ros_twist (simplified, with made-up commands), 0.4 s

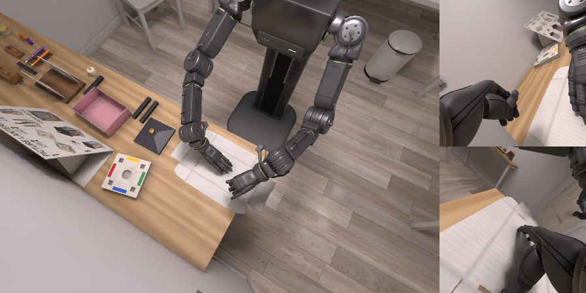R 590 -24 796, 1 2 -100, 7 100 2, 81, tips 9 -31 88, 24 111 91, 6 123 91, -13 112 91, -29 99 77. L 680 110 916, 29 -19 -94, -78 52 -34, 0, tips 35 -60 85, 16 -31 92, 4 -32 90, -8 -31 88, -23 -70 92. Base. Camera 848 167 1734, -32 -20 -93, -51 86 -2

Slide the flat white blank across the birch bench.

right_twist: {linear: {x: 0.003, y: 0.000, z: -0.003}, angular: {x: 0.00, y: 0.00, z: 0.00}}
right_gripper: {position: 0.081}
right_thumb: {thumb_x: 0.000, thumb_y: 0.000, thumb_z: 0.000}
right_index: {index_x: 0.000, index_y: 0.000, index_z: 0.000}
right_middle: {middle_x: 0.000, middle_y: 0.000, middle_z: 0.000}
right_ring: {ring_x: 0.000, ring_y: 0.000, ring_z: 0.000}
right_little: {little_x: 0.000, little_y: 0.000, little_z: 0.000}
left_twist: {linear: {x: 0.003, y: 0.000, z: -0.003}, angular: {x: 0.00, y: 0.00, z: 0.00}}
left_gripper: {position: 0.000}
left_thumb: {thumb_x: 0.000, thumb_y: 0.000, thumb_z: 0.000}
left_index: {index_x: 0.000, index_y: 0.000, index_z: 0.000}
left_middle: {middle_x: 0.000, middle_y: 0.000, middle_z: 0.000}
left_ring: {ring_x: 0.000, ring_y: 0.000, ring_z: 0.000}
left_little: {little_x: 0.000, little_y: 0.000, little_z: 0.000}
cmd_vel: {linear: {x: -0.054, y: 0.000}, angular: {z: 0.000}}
